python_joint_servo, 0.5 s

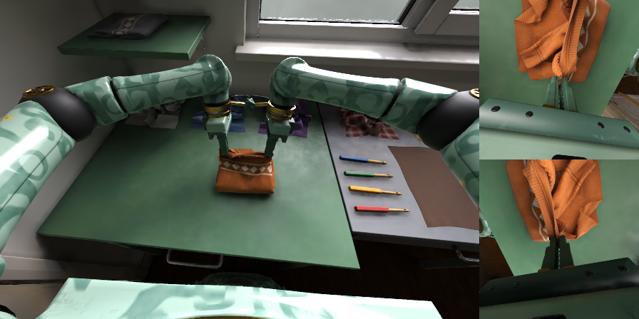R joints 96 21 -92 82 134 -105 4, 504 -69 852, -26 10 -96, 97 1 -26, 4. L joints 92 21 -87 82 132 -110 6, 503 66 853, -26 -9 -96, -97 3 26, 5. Torso joints 240. Base. Head 3 55. Camera 181 4 1263, 57 3 -82, 5 -100 0
right.servo_j([1.671, 0.371, -1.611, 1.439, 2.330, -1.835, 0.065])
right.gripper.move(0.004)
left.servo_j([1.614, 0.360, -1.524, 1.434, 2.312, -1.922, 0.097])
left.gripper.move(0.005)
torso.move(0.240)
base.move(0.000, 0.000, 0.000)
head.move(0.052, 0.959)

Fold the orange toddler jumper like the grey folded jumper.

right.servo_j([1.588, 0.239, -1.616, 1.097, 2.427, -1.939, -0.100])
right.gripper.move(0.000)
left.servo_j([1.546, 0.228, -1.528, 1.088, 2.395, -2.010, -0.072])
left.gripper.move(0.000)
